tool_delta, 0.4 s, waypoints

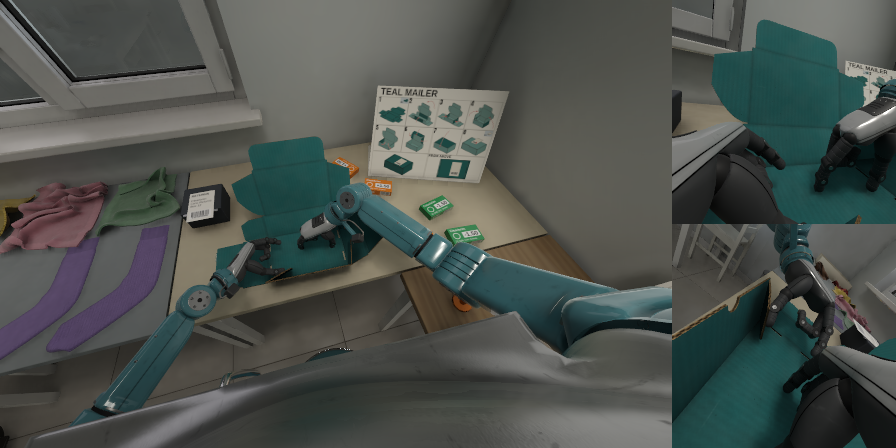R -60 601 333, -1 100 0, -100 -1 -8, 53, tips 16 0 124, 15 92 126, 6 44 70. L -164 578 285, 78 57 26, 22 14 -97, 47, tips 16 -5 125, 15 -90 126, 7 -44 74. Base. Head -13 56. Camera 617, 0 82 57, 100 0 0

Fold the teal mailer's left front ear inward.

R501497511501501500496t499504500i500498500m500500501 L491487485500500500502t500503500i500500500m500500500 B500500500
